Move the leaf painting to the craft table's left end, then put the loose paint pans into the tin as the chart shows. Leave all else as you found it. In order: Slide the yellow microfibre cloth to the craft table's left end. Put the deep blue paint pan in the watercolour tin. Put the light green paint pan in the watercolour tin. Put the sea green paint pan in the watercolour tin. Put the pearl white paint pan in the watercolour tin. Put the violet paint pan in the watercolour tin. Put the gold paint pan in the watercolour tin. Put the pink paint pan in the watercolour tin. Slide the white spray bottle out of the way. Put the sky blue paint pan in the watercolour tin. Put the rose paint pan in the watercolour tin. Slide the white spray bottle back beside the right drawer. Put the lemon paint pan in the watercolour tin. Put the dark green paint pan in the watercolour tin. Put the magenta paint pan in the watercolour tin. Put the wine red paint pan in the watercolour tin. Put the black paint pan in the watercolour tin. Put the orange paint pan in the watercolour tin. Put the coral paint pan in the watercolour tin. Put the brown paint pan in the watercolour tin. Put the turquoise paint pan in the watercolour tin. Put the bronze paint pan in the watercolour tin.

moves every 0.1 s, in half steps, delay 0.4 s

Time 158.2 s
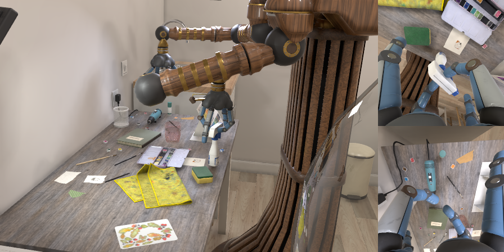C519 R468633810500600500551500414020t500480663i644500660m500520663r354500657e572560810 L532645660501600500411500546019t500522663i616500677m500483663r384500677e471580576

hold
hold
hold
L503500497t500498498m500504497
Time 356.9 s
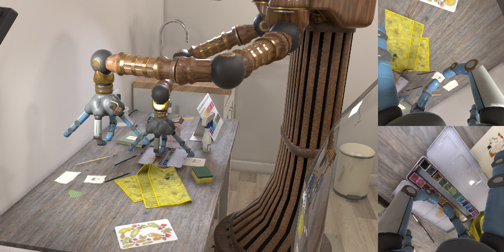C519 R472681680500600499480499402021t500480663i645500659m500520663r356500659e497591781 L431632586500600500480500402021t500520663i646500657m500480663r354500657e530558554

R463472468502500499500
R467490473i502500498
R483498485
hold
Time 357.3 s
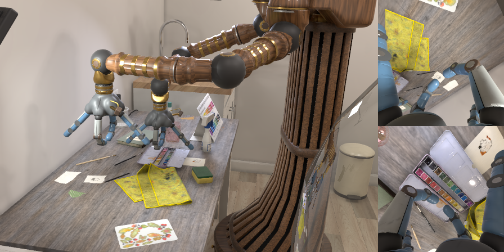C519 R470671678499600499480499402021t500480663i645500659m500520663r355500658e494587780 L431632586500600500480500402021t500520663i646500657m500480663r354500657e530558554

hold
hold
hold
R501498502
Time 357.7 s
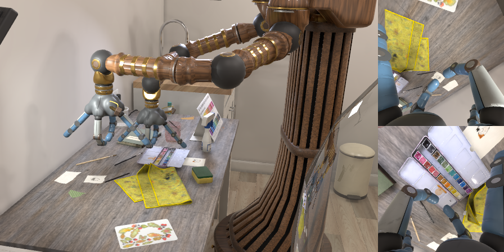C519 R463668672501600500480500402021t500480663i644500659m500520663r355500658e492583772 L430632586500600500480500402021t500520663i646500657m500480663r354500657e530558554

hold
hold
hold
R503468501t500495500m500505500
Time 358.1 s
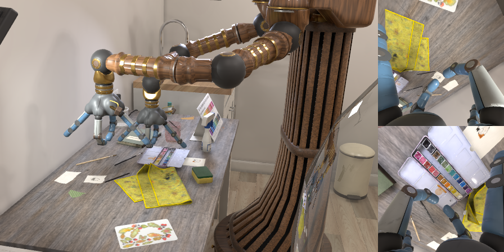C519 R463668673500600500480500402021t500480663i644500659m500520663r355500658e492583772 L431632586500600500480500402021t500520663i646500657m500480663r354500657e530558554

R503436501t500489500m500511500
R502408504t500486503m500516504e485456500
R502394510t500485509m500518511e483446507
R500388526t500486514m500515514e485444521
R502396547e490450539
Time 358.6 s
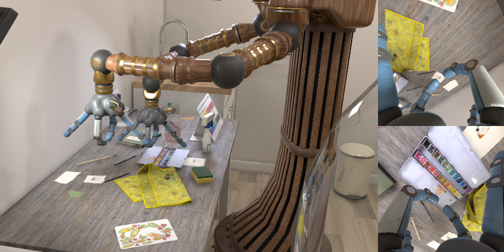C519 R463665673500600500480500402023t500478663i644500660m500521663r355500658e492582773 L430632586500600500480500402021t500520663i646500657m500480663r354500657e531558554

R500424578t500496505e501468563
R499454605t500498502e511482587
R500478617t500499500e520492598
R501490621
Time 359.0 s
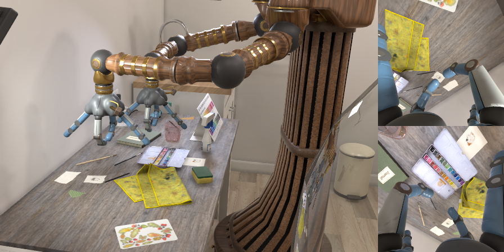C519 R463644675499600500480499402062t500460673i644500660m500542674r355500658e489571777 L431632586500600500480500402021t500520663i646500657m500480663r354500657e530558554

R501498621
R501500621e541504596
R501500619e543498592
R501500615e545496585
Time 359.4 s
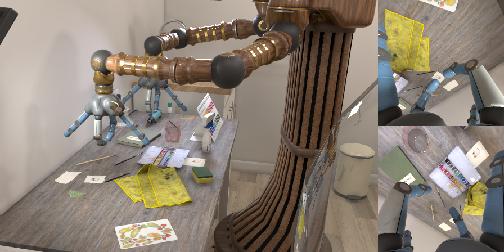C519 R463632692499600499480499402070t500455678i644500660m500545678r355500658e491566796 L431632586500600500480500402021t500520663i646500657m500480663r354500657e530558554

R501500600
R500498578
R501500543
R502500514
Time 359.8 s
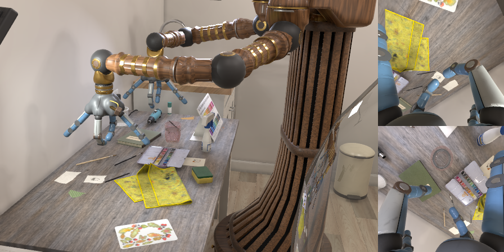C519 R463631721499600499480499402070t500455678i644500660m500545678r355500658e501566819 L431632586500600500480500402021t500520663i646500657m500480663r354500657e531558554

hold
hold
hold
hold
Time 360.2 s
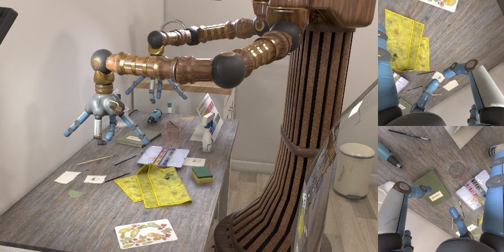C519 R463631737500600499480499402070t500455678i644500660m500545678r355500658e509567832 L431632586500600500480500402021t500520663i646500657m500480663r354500657e531558554

hold
hold
hold
hold
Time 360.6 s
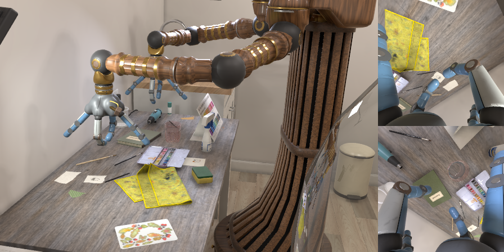C519 R463632738500600500480500402070t500455678i644500660m500545678r355500658e509566832 L430632586500600500480500402021t500520663i646500657m500480663r354500657e531558554

hold
hold
hold
hold
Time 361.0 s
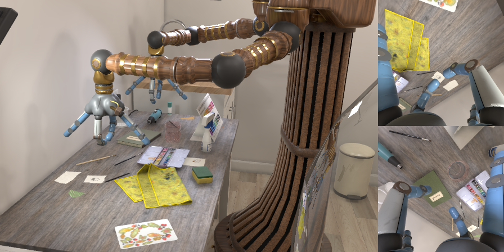C519 R463632738500600500480500402070t500455678i644500660m500545678r355500658e509566832 L431632586500600500480500402021t500520663i646500657m500480663r354500657e531558554

hold
hold
hold
hold
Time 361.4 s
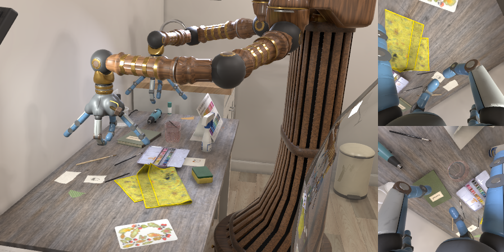C519 R463632738500600500480500402070t500455678i644500660m500545678r355500658e509566832 L431632586500600500480500402021t500520663i646500657m500480663r354500657e531558554

done
